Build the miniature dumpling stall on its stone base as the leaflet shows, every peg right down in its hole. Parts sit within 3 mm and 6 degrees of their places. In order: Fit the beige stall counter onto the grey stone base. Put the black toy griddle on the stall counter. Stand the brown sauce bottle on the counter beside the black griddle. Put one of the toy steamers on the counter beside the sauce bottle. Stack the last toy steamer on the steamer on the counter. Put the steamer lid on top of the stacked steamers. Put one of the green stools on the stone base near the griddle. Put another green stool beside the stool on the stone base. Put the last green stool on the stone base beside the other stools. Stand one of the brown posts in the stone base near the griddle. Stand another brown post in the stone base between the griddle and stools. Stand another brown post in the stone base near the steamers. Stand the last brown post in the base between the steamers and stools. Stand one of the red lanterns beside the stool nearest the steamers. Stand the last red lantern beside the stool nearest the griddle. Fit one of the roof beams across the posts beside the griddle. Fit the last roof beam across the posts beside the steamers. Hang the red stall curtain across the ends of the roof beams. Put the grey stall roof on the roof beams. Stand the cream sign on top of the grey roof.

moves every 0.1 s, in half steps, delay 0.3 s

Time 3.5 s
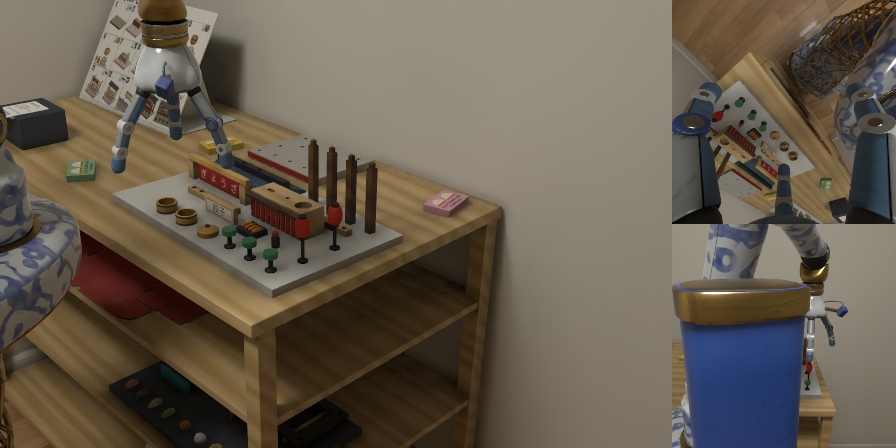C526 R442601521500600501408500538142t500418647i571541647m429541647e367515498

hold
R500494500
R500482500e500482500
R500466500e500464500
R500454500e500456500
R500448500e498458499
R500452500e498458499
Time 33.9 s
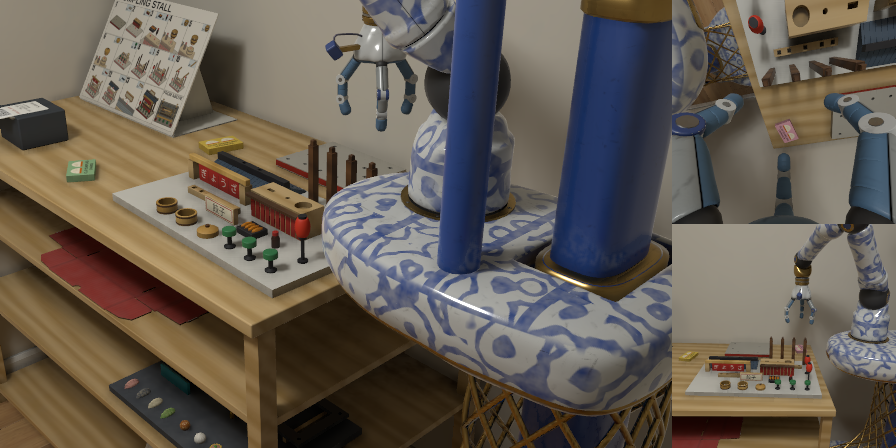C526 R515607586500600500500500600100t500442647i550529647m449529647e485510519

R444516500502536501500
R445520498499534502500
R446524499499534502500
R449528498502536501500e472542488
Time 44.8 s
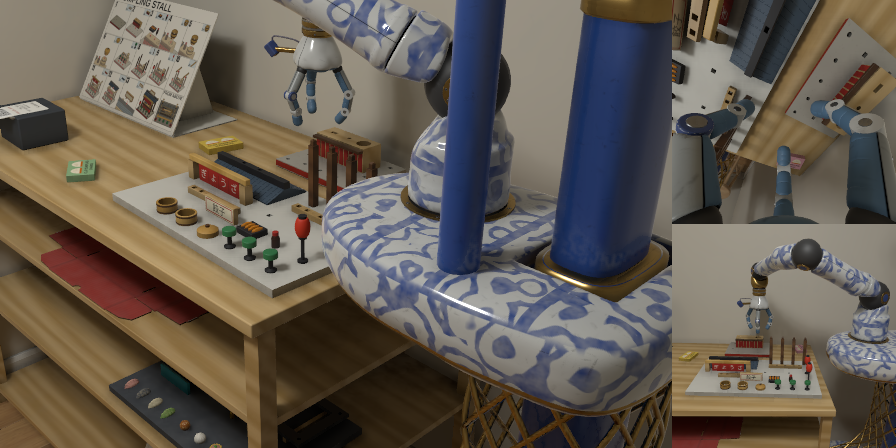C526 R489620623498600502574500567074t500454647i538522646m461522646e471538548

R453506405e492492403
R453518408498502499500e495502407
R454534411e495512414
R459552418498500499500
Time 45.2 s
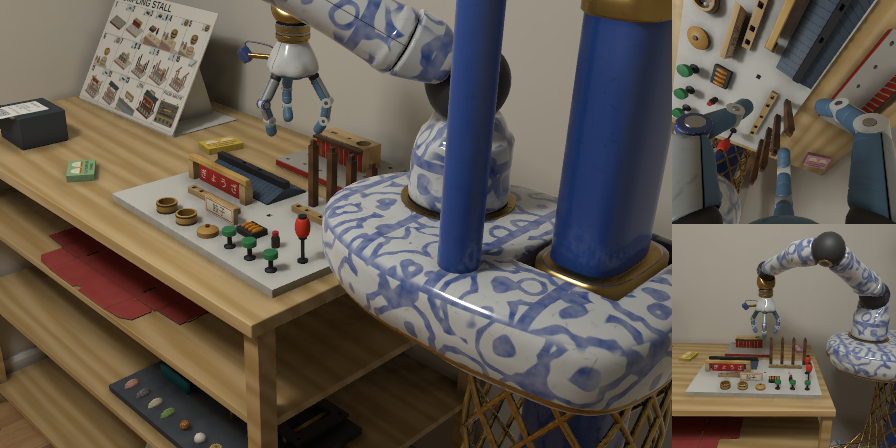C526 R478618602499600502574500567078t500453647i541523646m459523646e467534526

R466570435
R474584450
R484590467500500500500e482546484
R491584482e480548494
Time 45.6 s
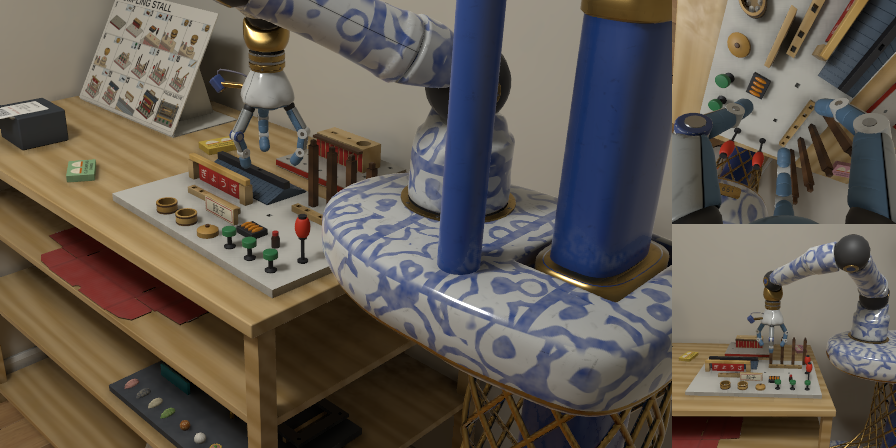C526 R469627583499600501575500566078t500453647i541523646m459523646e466536507

R497564494e486538506
R499540497
R500520500
hold
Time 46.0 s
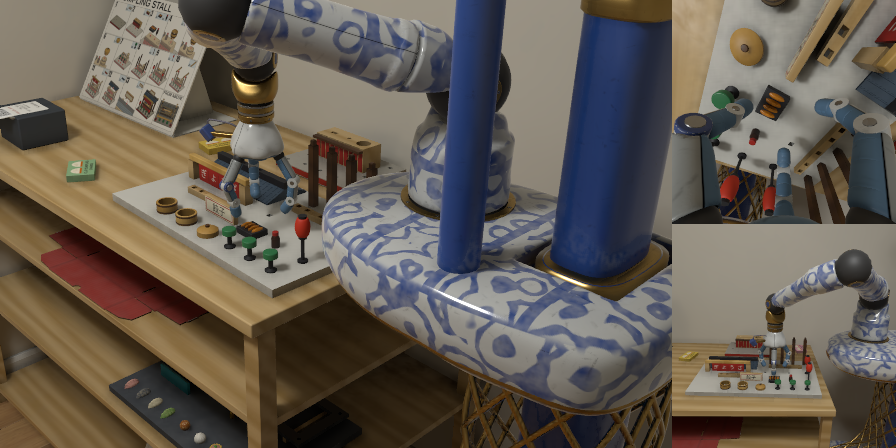C526 R466646577500600501575499566078t500453647i541523646m459523646e462546503

hold
hold
hold
Ri492495500m508495500
Ri489494501m511494501
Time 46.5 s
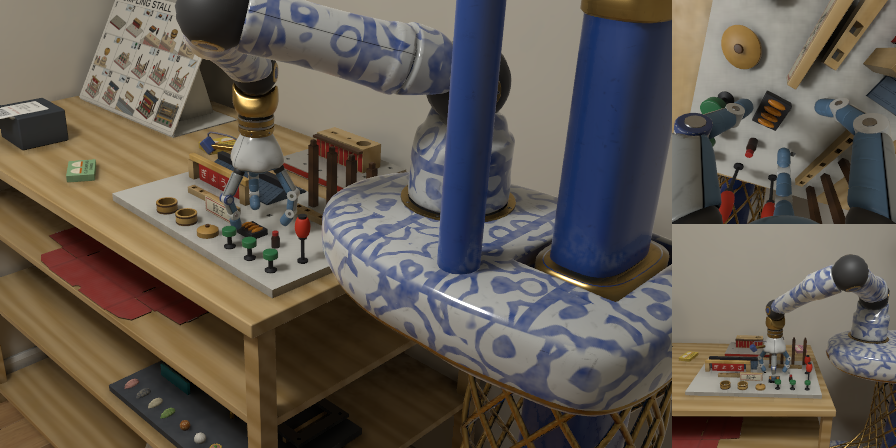C526 R466650577500600501575499566078t500453647i541523646m459523646e461549505

Ri489494501m511494501
Ri489494500m511494500
Ri491495499m509495499
hold
Ri497498500
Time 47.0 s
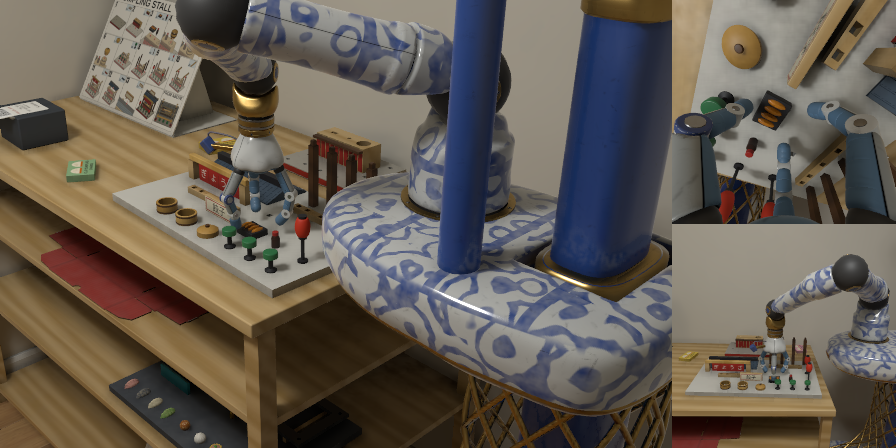C526 R466650577499600501575499566064t500453647i532518647m468518647e461549504

hold
hold
R500508500
R500516500
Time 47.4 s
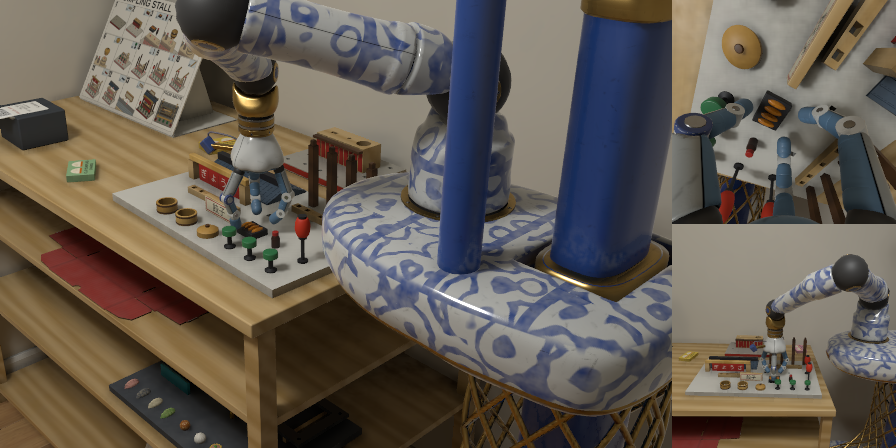C526 R466650577499600501575499566051t500453647i523513646m477513646e461549505

R500518500
R500516500
hold
R500502500
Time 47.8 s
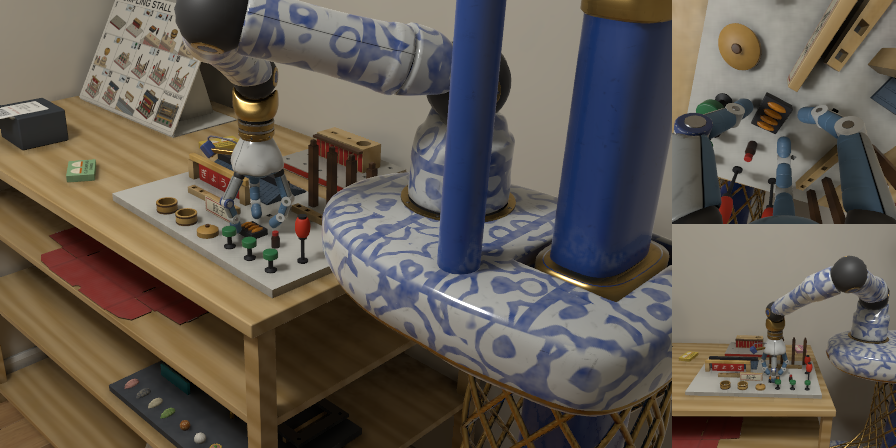C526 R466652577500600501575499566051t500453647i523513647m477513646e461550505

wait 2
Rt500508500i491495500m508495501
hold
Ri492495500m509495500
Rm505497499
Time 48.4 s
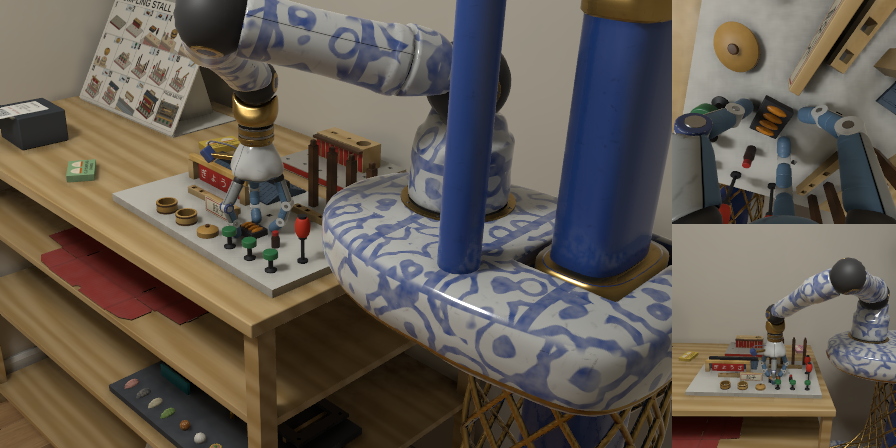C526 R466654577500600501575499566048t500454647i522512647m478513647e460551505

Rt500502499i496497499m505497498
Rt500504499i495497498m505496498
Rt500505499i494496498m506496498
Rt500507500i495496498m504496498
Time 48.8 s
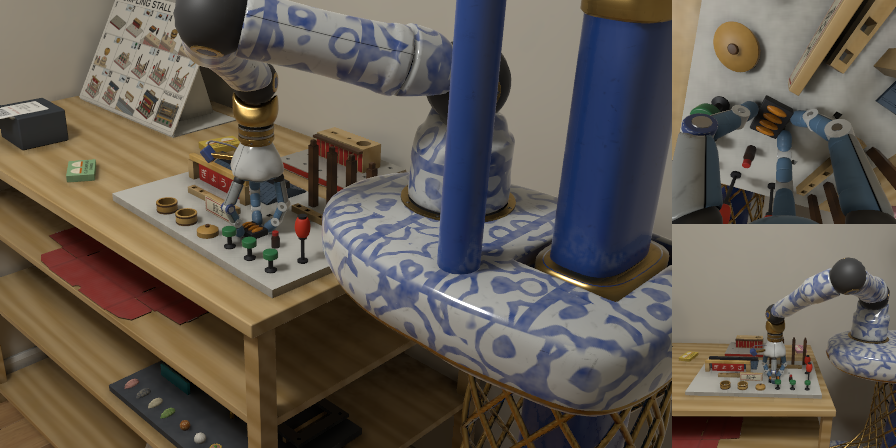C526 R466654577500600501575499566034t500459647i515509647m485509647e460551505

Rt500508500i497496499m502496499
Rt500509499i501496499m498496500
hold
R502500501498500499500
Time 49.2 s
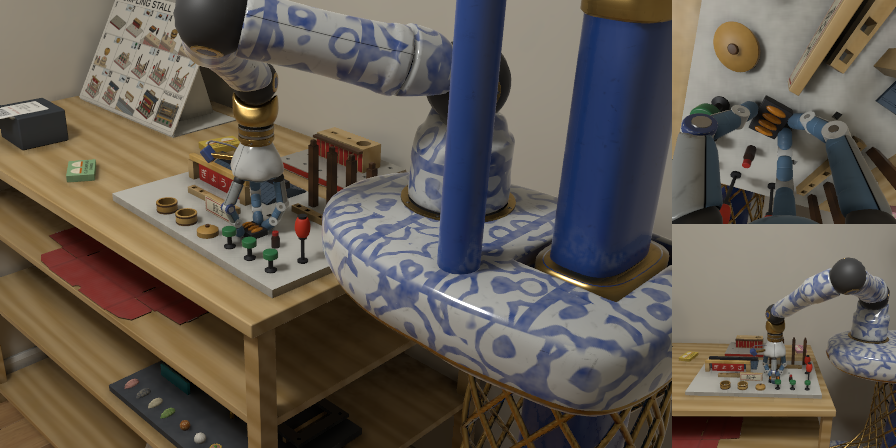C526 R466654577499600501575499566028t500460647i511508647m489507646e460551505

hold
hold
R500490500
R500478500
R500464500e506482488
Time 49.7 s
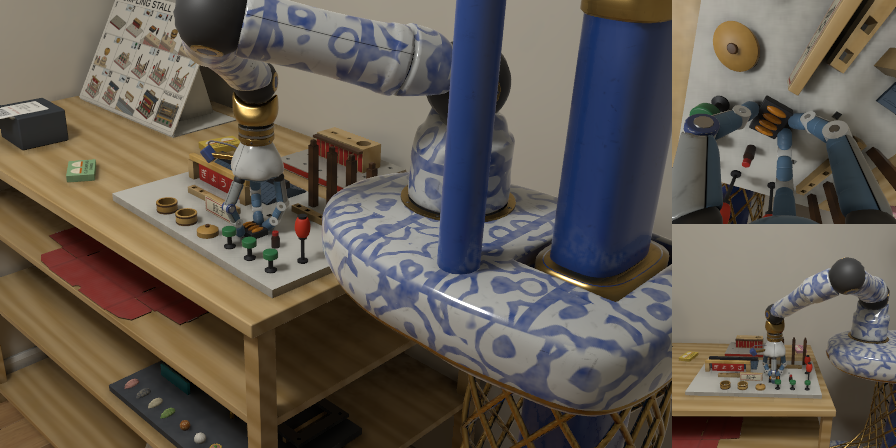C526 R466654577500600501575500566028t500460647i511508646m489507646e460551506

R503448504e509476487
R506428514e514460498
R512414529e516454513
R519416550e512462533
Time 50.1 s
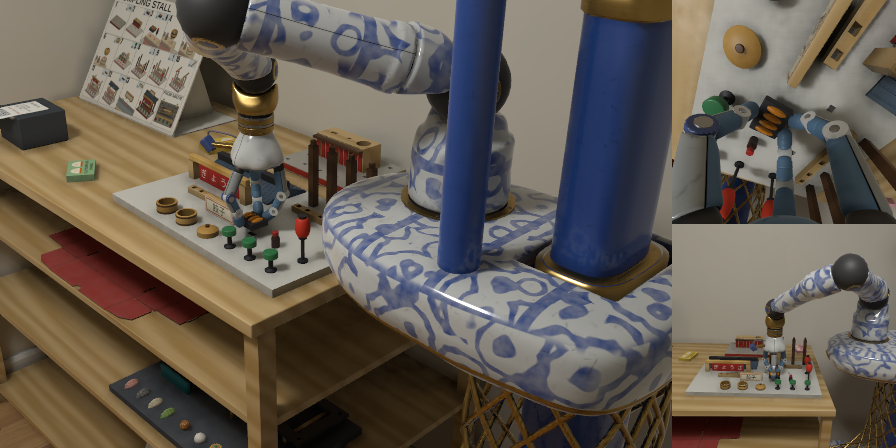C526 R466648577500600501575500566028t500460647i511508646m489507646e461548505

R526430570e505474555
R531448586e503484576
R537462594498498499500e503494590
R539476597e505502595
